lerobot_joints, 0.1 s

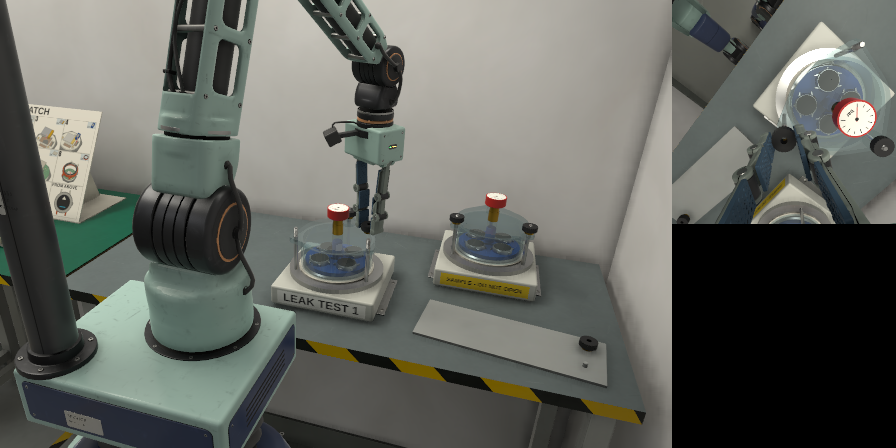R joints 3 12 -19 118 5 51 -169, 405 -137 1040, 0 0 -100, 58 82 0, 28. Torso joints 394. Base. Camera -475 -323 1437, 87 25 -41, 29 -96 3
{"j1.pos": 2.6, "j2.pos": 12.1, "j3.pos": -19.3, "j4.pos": 117.7, "j5.pos": 5.1, "j6.pos": 50.8, "j7.pos": -169.5, "grip.pos": 21, "t1.pos": 393.9, "forward.pos": 0.0, "left.pos": 0.0, "turn_left.pos": 0.0}

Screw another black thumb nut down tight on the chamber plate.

{"j1.pos": 2.9, "j2.pos": 13.2, "j3.pos": -19.2, "j4.pos": 117.3, "j5.pos": 5.5, "j6.pos": 50.7, "j7.pos": -169.9, "grip.pos": 13, "t1.pos": 393.8, "forward.pos": -0.1, "left.pos": -0.1, "turn_left.pos": 0.0}
